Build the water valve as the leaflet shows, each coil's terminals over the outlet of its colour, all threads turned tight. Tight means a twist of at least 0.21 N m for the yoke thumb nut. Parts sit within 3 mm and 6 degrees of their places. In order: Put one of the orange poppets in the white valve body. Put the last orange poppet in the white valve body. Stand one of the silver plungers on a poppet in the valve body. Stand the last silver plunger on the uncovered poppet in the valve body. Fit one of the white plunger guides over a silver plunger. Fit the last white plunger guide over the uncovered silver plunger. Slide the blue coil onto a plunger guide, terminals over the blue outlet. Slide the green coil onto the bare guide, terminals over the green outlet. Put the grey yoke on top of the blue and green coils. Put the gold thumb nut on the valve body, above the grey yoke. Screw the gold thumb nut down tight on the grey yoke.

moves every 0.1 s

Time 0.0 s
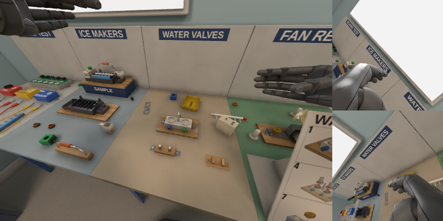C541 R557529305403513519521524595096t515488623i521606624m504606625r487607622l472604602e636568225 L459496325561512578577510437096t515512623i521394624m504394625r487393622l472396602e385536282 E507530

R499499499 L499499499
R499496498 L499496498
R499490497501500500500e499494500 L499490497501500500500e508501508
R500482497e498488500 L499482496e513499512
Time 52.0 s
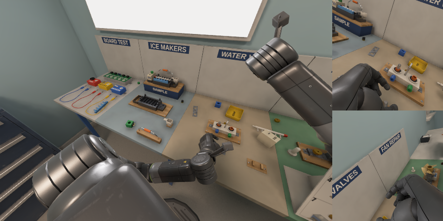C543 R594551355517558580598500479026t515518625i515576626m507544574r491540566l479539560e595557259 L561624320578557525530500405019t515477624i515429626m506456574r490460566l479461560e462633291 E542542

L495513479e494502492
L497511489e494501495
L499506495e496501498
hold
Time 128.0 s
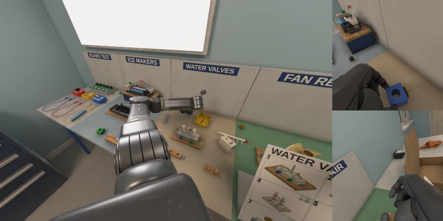C538 R639561288527557578595500468019t517523606i517571608m506543574r490540566l479539559e601572189 L536632413530590531571501429019t515478624i514431625m507457565r490459558l479460553e465577359 E572538

L499494490499517500500m500499498r499499498l500499499e478488496
L498494489500520500500e472513487
L494493488500523500500e467525480
L491491488500526500500t502471491m500499499r500498499l500499499e465525476
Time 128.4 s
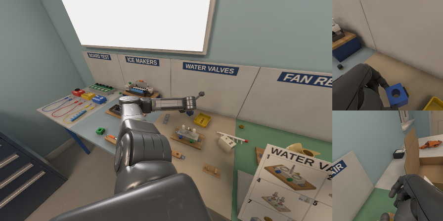C538 R639562288526557578595500468019t517523606i517571608m506543574r490540566l479539559e600572189 L536630408537591519547500412019t515478624i514431625m507456563r490458556l478459551e454578355 E572538

L492489487501530500500e466519475
L493489485501532500500e468512476
L493489485501533499500e471505478
L494490485500533499500e476503481
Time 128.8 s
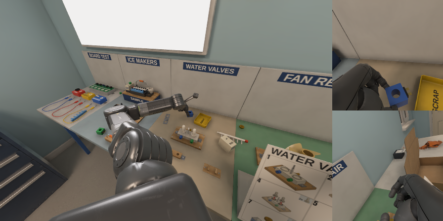C538 R639562288526557578595500468019t517523606i517571608m506543574r490540566l479539559e601572189 L533626403542591504510500401020t514478624i514431625m507455562r490457556l478458551e441583345 E572538

L495490486500533500500e484507484
L495490486501533500500e491511487
L495490485501533500500e494508491
L496489484501533500500e500510495
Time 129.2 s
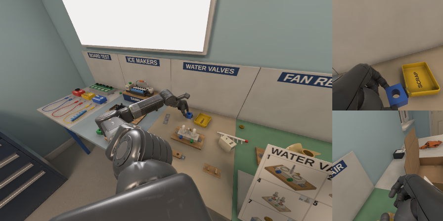C538 R639562288527557578595500468019t517523606i517571608m506543574r490540566l479539559e601572189 L531622396538591483458500409020t514478624i514431625m507455562r490457556l478458551e436586339 E572538

L496489482500533500500e504508499
L496489481500534500500
L496489482500534500500
L497489482500534500500
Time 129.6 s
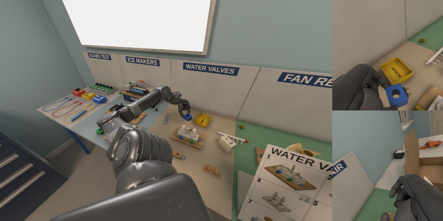C538 R639562288527557578595500468019t517523606i517571608m506543574r490540566l479539559e601572189 L528618388526591467421500439020t514478624i514431625m507455562r490457556l478458551e438588340 E572538

L497490482500533500500
L497490482500533500500
L497490483500533500500
L497491484500533500500
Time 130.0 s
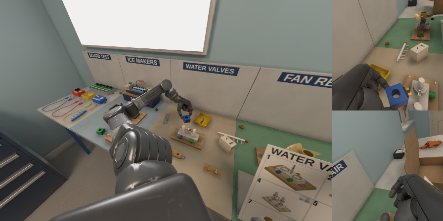C538 R639562288527557578595500468019t517523606i517571608m506543574r490540566l479539559e601572189 L526615381508591459402501482020t514478624i514431625m507455562r490457556l478458551e443585346 E572538

L498492485500533500500e518480519
L498493486500533500500e519477519
L498495487501533500500e521475519
L498497487501528500500e517477515
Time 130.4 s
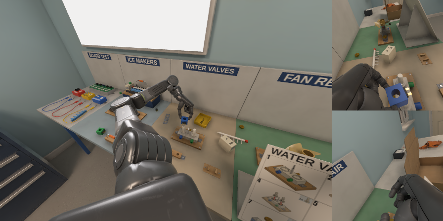C538 R639562288527557578595500468019t517523606i517571608m506543574r490540566l479539559e600572189 L524612375488591460405501530020t514478624i514431625m507455562r490457556l478458551e451576354 E572538

L497500486500517500500
L496502487500508501500
L497501492
hold
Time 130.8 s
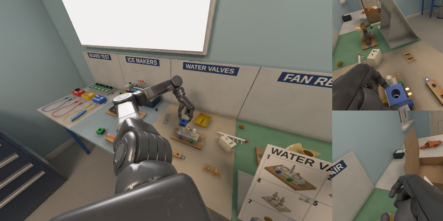C538 R639562288527557578595500468019t517523606i517571608m506543574r490540566l479539559e600572189 L523613371481591463411500545020t514478624i514431625m507455562r490457556l478458551e452573355 E572538

L500498499
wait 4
L500499499
hold
hold
hold
L502500499499500500500
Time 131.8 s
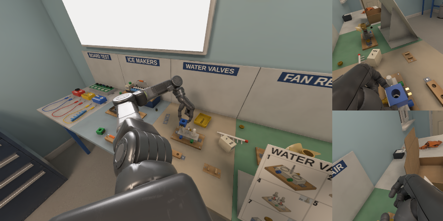C538 R639562288527557578595500468019t517523606i517571608m506543574r490540566l479539559e600572189 L523613371481591463411500545020t514478624i514431625m507455562r490457556l478458551e452573355 E572538

L503502499498499501500
L502502499
L500502499
L500504498
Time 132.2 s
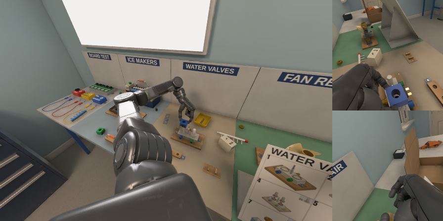C538 R639562288526557578595500468019t517523606i517571608m506543574r490540566l479539559e600572189 L524615371481590461410500544020t514478624i514431625m507455562r490457556l478458551e453573355 E572538

L500507498
L500510499
L499511499
L499511499
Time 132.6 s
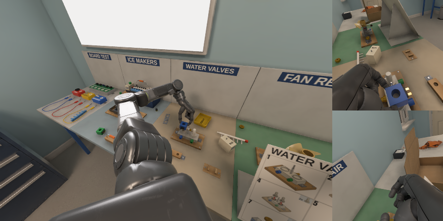C538 R639562288527557578595500468019t517523606i517571608m506543574r490540566l479539559e600572189 L524619371481590461410500544020t514478624i514431625m507455562r490457556l478458551e453573355 E572538

L500511499
L500510499
L500509499
L500506499
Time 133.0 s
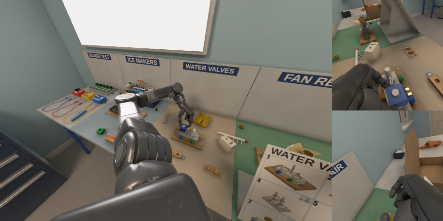C538 R639562288527557578595500468019t517523606i517571608m506543574r490540566l479539559e600572189 L524624371480590461410500544020t514478624i514431625m507455562r490457556l478458551e454573356 E572538

L500503499e502496502
hold
hold
hold
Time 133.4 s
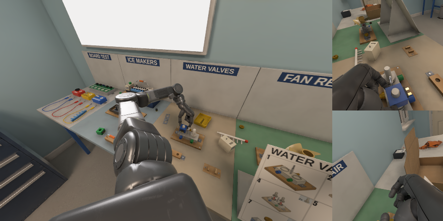C538 R639562288526557578595500468019t517523606i517571608m506543574r490540566l479539559e600572189 L524625371481590461410500544020t514478624i514431625m507455562r490457556l478458551e454573356 E572538

L500499499t501485497i502514497
Lt499500500i500501500
Lt500501500i500499500
Lt500501500i500499500
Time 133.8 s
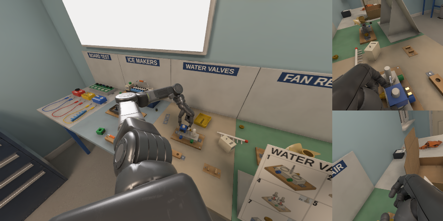C538 R639562288527557578595500468019t517523606i517571608m506543574r490540566l479539559e600572189 L524625371481590461410500544022t514479624i514429625m507455562r490457556l478458551e454573356 E572538

Lt500502500i500498500
Lt500502500i500498500
Lt501506500i501493500m500501504r500502504l500502503
Lt501504500i501495500m500502507l500501503
Lm500501508r500502507l501502506
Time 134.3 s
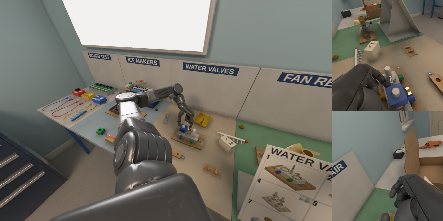C538 R639562288527557578595500468019t517523606i517571608m506543574r490540566l479539559e600572189 L524625371481590461410500544030t515484624i515423626m507456567r490459559l478459553e454573356 E572538

Lm499501507r500500504l501501503
L499497499m499500505r500500504
L500494499r500500502l500500502
L501489500r500500502
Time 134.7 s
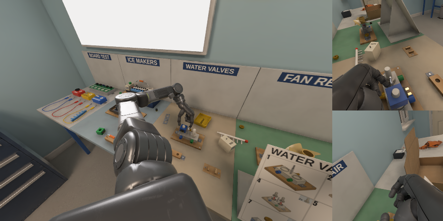C538 R639562288527557578595500468019t517523606i517571608m506543574r490540566l479539559e600572189 L524624371481590461410500544030t515485624i515422626m506457573r490459564l478460557e454573356 E572538

L501483502m500500501r500500502
L493480501501497500500l500500502
L478480500504492500500r500501501
L460484498507484500500r500501501
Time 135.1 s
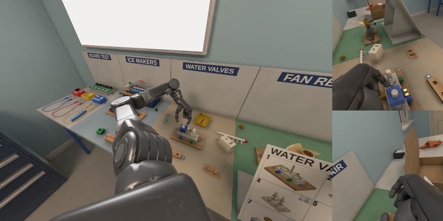C538 R639562288526557578595500468019t517523606i517571608m506543574r490540566l479539559e600572189 L519617372484592463407499537030t515485624i515422626m506457574r490459565l478460559e449576353 E572538

L445489498509477500500l501501501e451534455
L436494498510474500500e449529446
L433496498511474500500e454522443
L434498497511475500500e461517442
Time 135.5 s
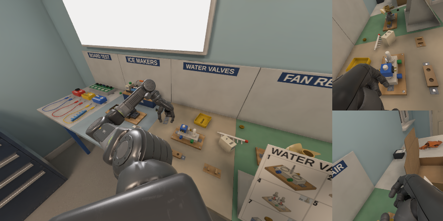C538 R639561288526557578595500468019t517523606i517571608m506543574r490540566l479539559e601572189 L497615372495596472400497505030t515485624i515422626m506457574r490460566l479461560e430589332 E572538

L435499497510475500500
L436499498510476500500e481521445
L435499498510476500500e491524448
L435500498509476502500
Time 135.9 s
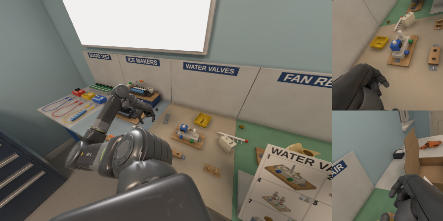C538 R639561288527557578595500468019t517523606i517571608m506543574r490540566l479539559e601572190 L466615372504599488407500464030t515485624i515422626m506457574r490460566l479461560e421598307 E572538

L436500498508477504500
L437500499507478506500
L438499499506478507500e497503472
L438499499505478508500e502508480
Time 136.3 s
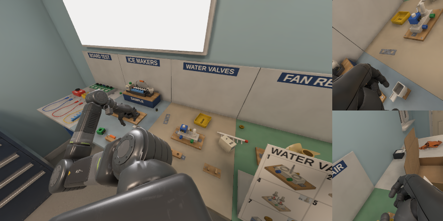C538 R639562288527557578595500468019t517523606i517571608m506543574r490540566l479539559e601572190 L438615372498600499423498436030t515485624i515422626m506457574r490460566l479461560e418599292 E572538

L438500499506477508500e502506482
L437500500506477508500e499501482
L437500500506477508500e504507489
L440504499506477509500e512517499
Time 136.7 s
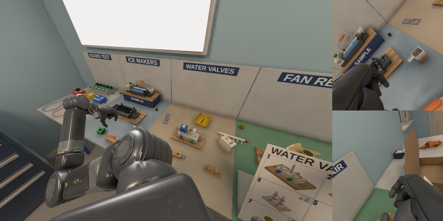C538 R639561288527557578595500468019t517523606i517571608m506543574r490540566l479539559e601572190 L411615371487599504449497414030t515485624i515422626m506457574r490460566l479461560e419602285 E572538

L447511500506478508500e515521501
L459520500505480507500e514519497
L474530500504484506500e515519493
L487532501503489505500
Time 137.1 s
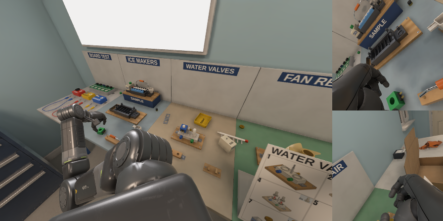C538 R639561288527557578595500468019t517523606i517571608m506543574r490540566l479539559e601572190 L394625371477597506474499403030t515485624i515422626m506457574r490460566l479461560e425609283 E572538

L496528501
L501518501
L502508500
hold
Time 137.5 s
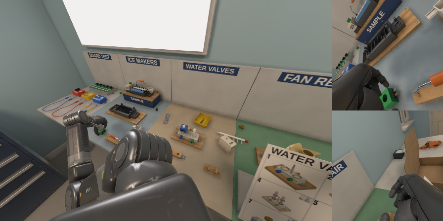C538 R639561288527557578595500468019t517523606i517571608m506543574r490540566l479539559e601572190 L393632371475597506476500403030t515485624i515422626m506457574r490460566l479461560e428613282 E572538

hold
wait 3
L503498501
hold
hold
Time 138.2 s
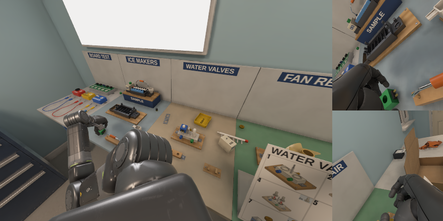C538 R639561288527557578595500468019t517523606i517571608m506543574r490540566l479539559e601572190 L394631372475597506476500403030t515485624i515422626m506457574r490460566l479461560e428613282 E572538

hold
L498503507500499500500i500499500
L494508513
L492511514500499500500
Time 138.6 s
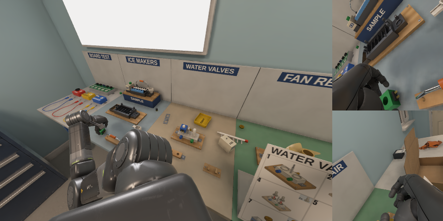C538 R639561288527557578595500468019t517523606i517571608m506543574r490540566l479539559e601572190 L392634375475597506477500403031t515485624i515422625m506457574r490460566l479461560e428613285 E572538

L492511510
L492510505
L494508502
L497504500
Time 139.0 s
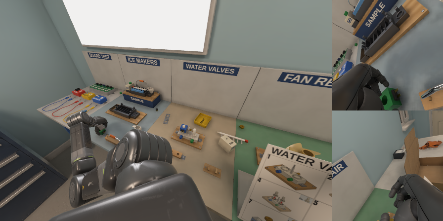C538 R639561288527557578595500468019t517523606i517571608m506543574r490540566l479539559e601572190 L389639377475597505478500403031t515485624i515422625m506457574r490460566l479461560e428613287 E572538

hold
L501498500
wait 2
Lt500495500i500505500
hold
Lt500495500i500505500
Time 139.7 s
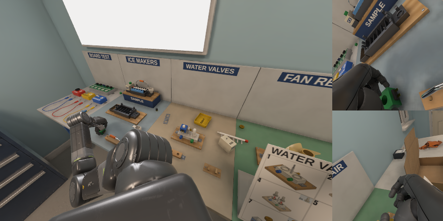C538 R639561288527557578595500468019t517523606i517571608m506543574r490540566l479539559e601572190 L389639378475597506478500403026t515482624i515425626m506457574r490460566l479461560e428613287 E572538

Lt500496500i500505500
Lt500496500i500505500
Lt500496500i500505500
Lt500496499i500505499
Lt501485496i502515496m500500498r500500498l500499498
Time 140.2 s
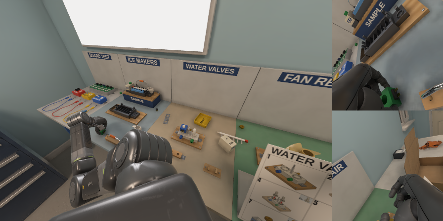C538 R639561288527557578595500468019t517523606i517571608m506543574r490540566l479539559e601572190 L389639378475597506478500403021t515479625i515429626m506457574r490460566l479461560e428613287 E572538

Lt502475493i503525492m500500497r500500497l501500497
Lt503472491i504527490m500500497
L501497499t503472491i504528490m500500497r500500497l501500497
L501494499m500500497r500500497
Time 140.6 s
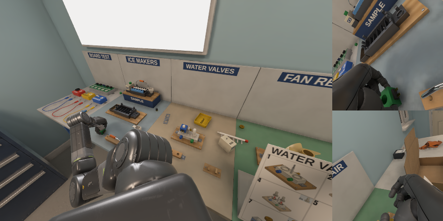C538 R639561288527557578595500468019t517523606i517571608m506543574r490540566l479539559e601572190 L389639377475597506478500403019t515477624i517430625m506457571r490460563l479461557e428613287 E572538

L501490500m500500497l500500497
L501486500m500500497r500500497l500500498
L505479499500503500500
L513469497500508500500t503472491m500500497r500499497l500499498e494492501
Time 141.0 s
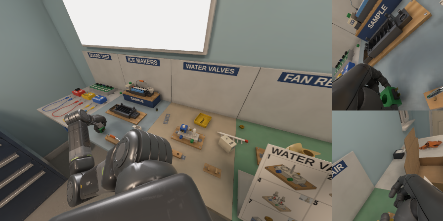C538 R639561288527557578595500468019t517523606i517571608m506543574r490540566l479539559e601572190 L389633377475597506476500403018t515477624i517430625m506457567r490460560l479461554e426611287 E572538

L525460496500513500500e493491501
L537455494500518500500m501500497l500499498
L549461492500520500500m500499498r500499498
L558473490500521500500
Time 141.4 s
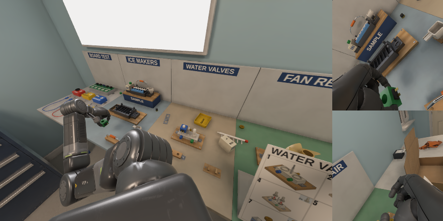C538 R639562288527557578595500468019t517523606i517571608m506543574r490540566l479539559e601572190 L403617376477597512454500411019t515477624i517430625m507456564r490459557l479460552e423607287 E572538

L564485490500521500500
L566492490500520500500t504472491m500499499r499498499l500499499
L567496490500519499500e510511502
L567497489499519499500e510512505
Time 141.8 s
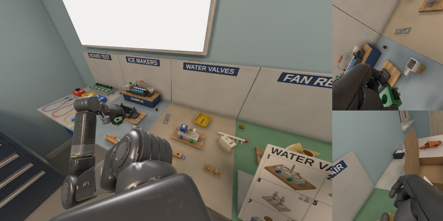C538 R639562288527557578595500468019t517523606i517571608m506543574r490540566l479539559e601572190 L429613372481596518431500428019t516477624i517430625m506455563r490457556l478459551e425610286 E572538

L567497490500519499500
L567497490500519499500
L566497490500519499500
L567497490499520500500
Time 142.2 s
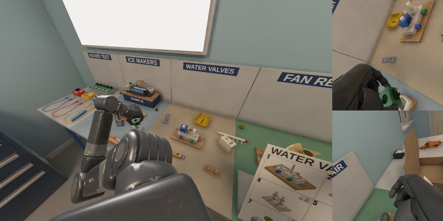C538 R639561288527557578595500468019t517523606i517571608m506543574r490540566l479539559e601572190 L453612369486596522416500446019t516477624i517430625m506455563r490457556l478459551e428613290 E572538

L567497490500522500500e509504525
L567497490500524499500
L566496490500524499500
L566496490500525499500
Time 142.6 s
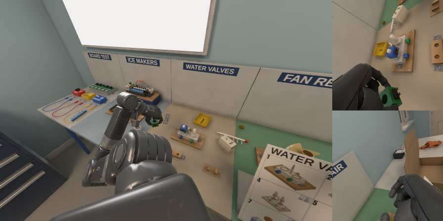C538 R639562288527557578595500468019t517523606i517571608m506543574r490540566l479539559e601572190 L484612364494596526402499480019t516477624i517430625m506455563r490457556l478459551e432614302 E572538

L565496490500525500500
L565496490500525500500
L565496490500524499500
L562497491500523499500
